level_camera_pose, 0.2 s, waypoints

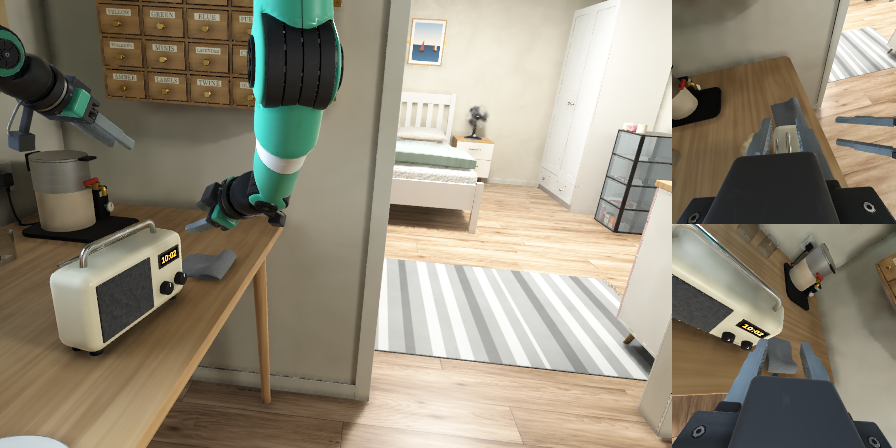R -245 277 780, -65 44 62, 20 -68 70, 41. L -375 142 770, 23 57 79, 96 0 -28, 29. Base. Camera 494, 2 33 94, 100 -6 0
R439569445435544562520432570041 L406536442523557579596500472029 B500500500

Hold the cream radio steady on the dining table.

R439576445 L406542442
